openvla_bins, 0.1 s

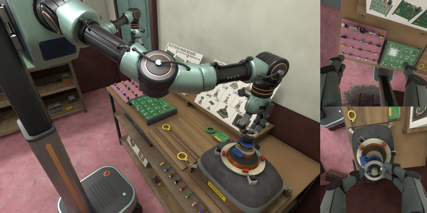R 315 82 649, 4 83 56, 89 -29 36, 40, tips 0 -28 145, 12 29 146, -12 30 146. L -162 -408 1333, 4 83 56, 69 38 -61, 126, tips 0 75 145, 12 -74 147, -12 -74 147. Base. Camera 760, -4 -83 -56

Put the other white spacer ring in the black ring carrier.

128 133 131 128 128 128 52 128 128 128 128 128 128 128 128 128 128 128 128 128 128 128 255 128 128 128 128 128 128 128 128 128 128 128 128
